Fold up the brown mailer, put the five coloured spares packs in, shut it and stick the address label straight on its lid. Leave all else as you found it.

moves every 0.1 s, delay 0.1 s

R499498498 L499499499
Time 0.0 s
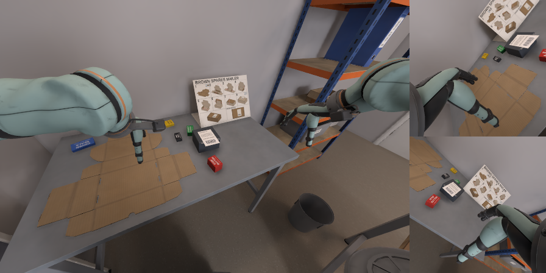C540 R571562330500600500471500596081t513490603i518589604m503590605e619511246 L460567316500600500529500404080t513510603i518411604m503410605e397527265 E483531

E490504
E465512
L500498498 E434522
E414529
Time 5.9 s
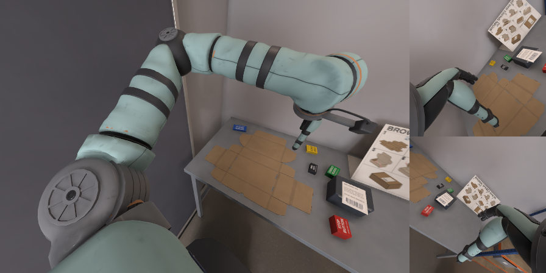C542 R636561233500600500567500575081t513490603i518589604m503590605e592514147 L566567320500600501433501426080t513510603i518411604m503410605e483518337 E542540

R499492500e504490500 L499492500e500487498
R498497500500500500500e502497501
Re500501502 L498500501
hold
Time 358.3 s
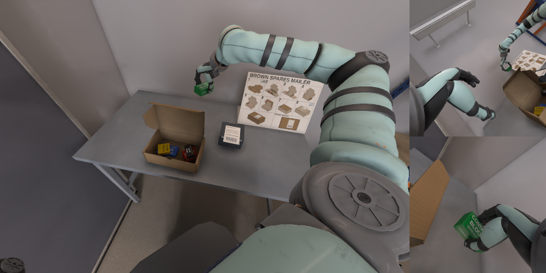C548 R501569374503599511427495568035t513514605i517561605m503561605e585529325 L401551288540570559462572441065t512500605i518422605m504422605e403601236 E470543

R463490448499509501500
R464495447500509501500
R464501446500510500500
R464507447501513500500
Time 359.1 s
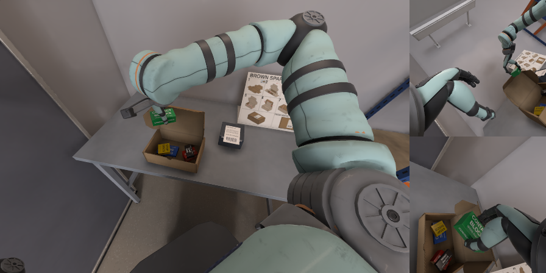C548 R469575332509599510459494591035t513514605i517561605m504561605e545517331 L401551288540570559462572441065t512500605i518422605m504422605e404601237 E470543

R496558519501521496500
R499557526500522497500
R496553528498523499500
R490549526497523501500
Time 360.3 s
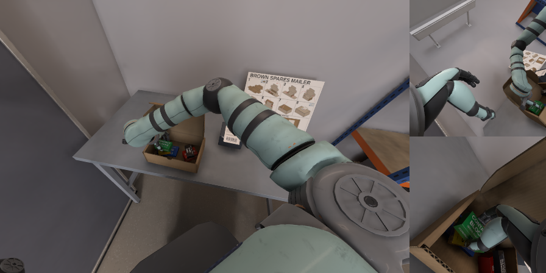C548 R460629347517598496521500598035t513514605i517561605m504561605e513549328 L401551288540570559462572441065t512500605i518422605m504422605e404601236 E470543

hold
hold
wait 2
R502499500
hold
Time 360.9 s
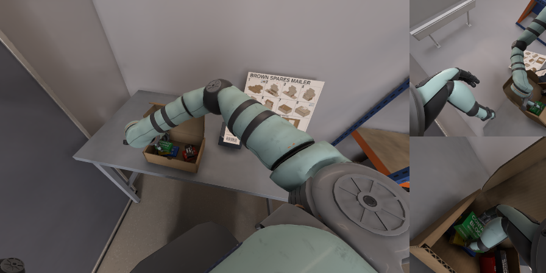C548 R460630347516599496521500598035t513514605i517561605m504561605e514550328 L401551288540570559462572441065t512500605i518422605m504422605e404601236 E470543

R502499500
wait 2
Rt502516497i500492499m500494498
Rt500505500i500497500m500498500
Rt500499500i500501500m500501500
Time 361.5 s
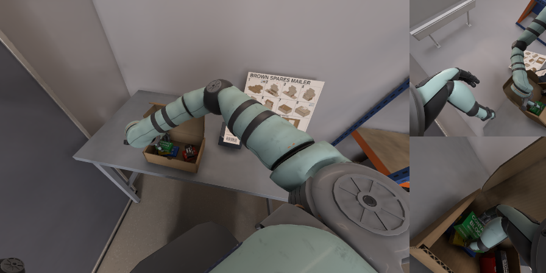C548 R460630348516599496521500598035t513514605i517562605m503561605e514550328 L401551288540570559462572441065t512500605i518422605m504422605e404601236 E470543

Rt499499500i500501500m500501500
Rt500499500i500502500m500502500
Rt500498500i500502500m500503500
Rt500495500i500506500m500507500
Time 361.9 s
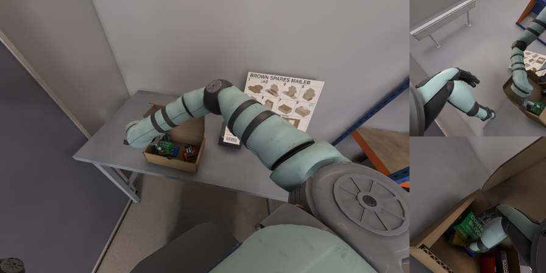C548 R460630348516599496521500598039t513511605i518564605m503563605e514550328 L401551288540570559462572441065t512500605i518422605m504422605e404601236 E470543

hold
Rt500498500
Ri500502500
R501496499
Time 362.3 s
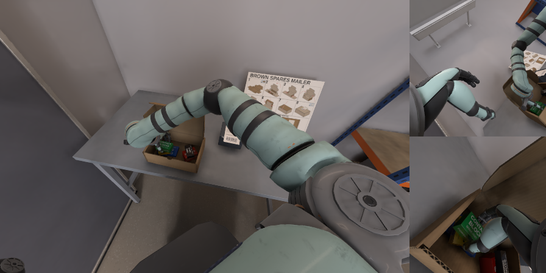C548 R460630348516599496521500598049t513508605i518569605m503570605e514550328 L401551288540570559462572441065t512500605i518422605m504422605e404601236 E470543

R501484499i500501500
R502471499
R502466499
R501468500
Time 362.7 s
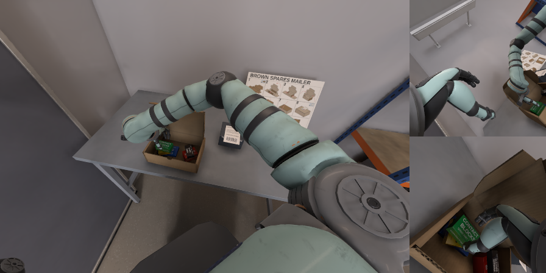C548 R460622347516599496521500598049t513508605i518570605m503570605e515545329 L402551288540570559462572441065t512500605i518422605m504422605e404601236 E470543

R501480500
hold
hold
R501499499
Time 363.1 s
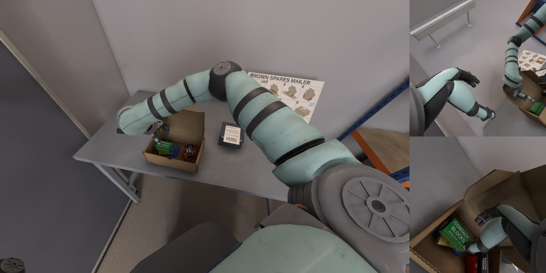C548 R460615348516599496521500598049t513508605i518570605m503570605e516540329 L401551288540570559462572441065t512500605i518422605m504422605e404601237 E470543

hold
hold
R497479487497497499500
R491461475494492498500
R481454469490488501500
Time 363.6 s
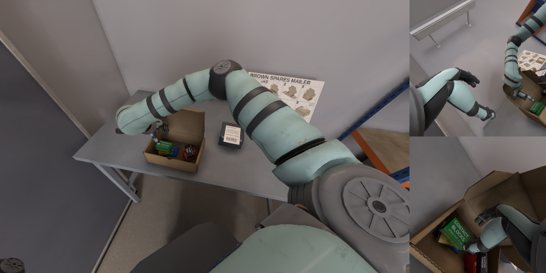C548 R459612345517598495520502598049t513508605i518570605m503570605e516537328 L401551288540570559462572441065t512500605i518422605m504422605e404601236 E470543

R470454469487485505500
R459459477485483510500
R453462489486483513500
R463456507494483510500
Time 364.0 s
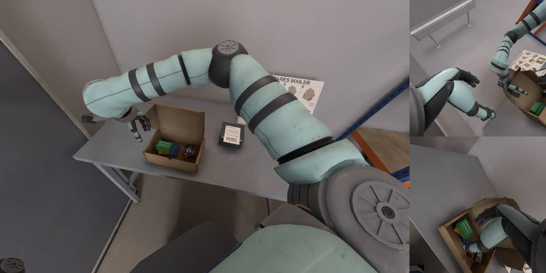C548 R446593333513597481497520598049t513508605i518570605m503570605e515530326 L401551288540569560462572442065t512500605i518422605m504422605e404601237 E470543

R479447522505483506500
R494441527513489502500
R504440526518495501500
R507447513519496504500
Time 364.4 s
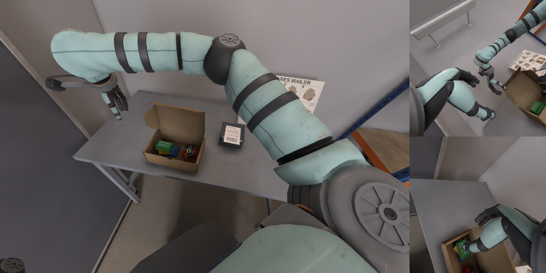C548 R435572340509599486474516595049t513508605i518570605m503570605e513525324 L402551288540570559462572441065t512500605i518422605m504422605e404601236 E470543

R506459501517495506500
R504476498510496504500
hold
hold
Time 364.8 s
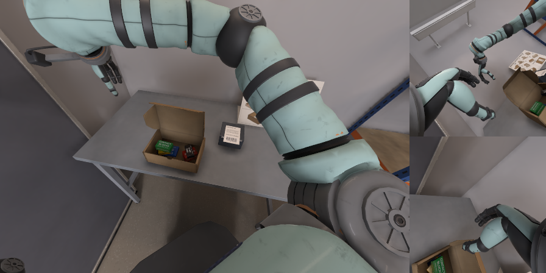C548 R437554345503599510468492594049t513508605i518570605m503570605e518516323 L401551288540569560462572442065t512500605i518422605m504422605e404601237 E470543

hold
hold
hold
hold
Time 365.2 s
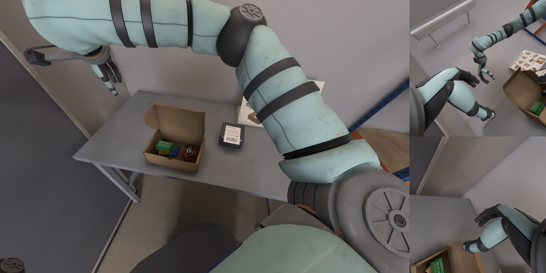C548 R437554345503599510468492594049t513508605i518570605m503570605e519516323 L401551288540570559462572441065t512500605i518422605m504422605e404601236 E470543

R502498499
hold
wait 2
B500501495
B501504485
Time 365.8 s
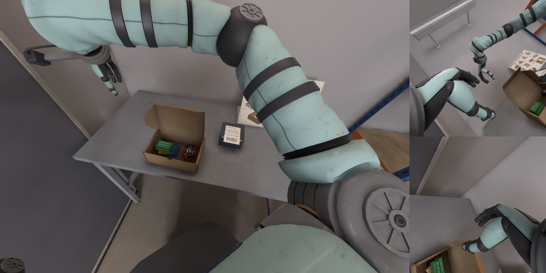C548 R437554345503599510468492594049t513508605i518570605m503570605e518516323 L401551288540570559462572441065t512500605i518422605m504422605e404601237 E470543

B502507474
B503509464
B504510455
B505512447
